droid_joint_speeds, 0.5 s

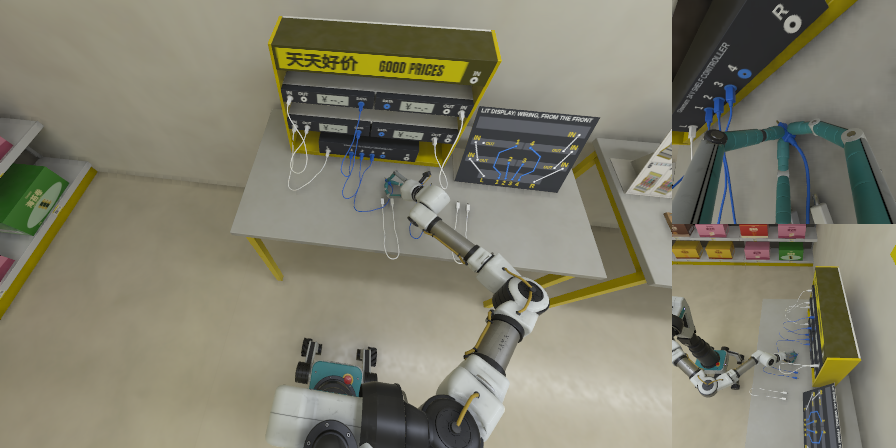R joints 80 42 -88 88 57 -31 -155, 850 -122 19, 65 43 -63, -52 -35 -78, 7, tips 0 -6 198, 12 5 199, -10 4 199. Torso joints 257. Base. Camera 148 1 960, 45 7 -89, 14 -99 0

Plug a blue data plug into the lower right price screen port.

[0.01, 0.00, 0.00, 0.01, 0.01, -0.01, 0.00, 1.00, 0.000, 0.000, 0.000, 0.000, 0.000, 0.000, 0.003, -0.001, -0.001, 0.000, 0.000, 0.000, 0.000]
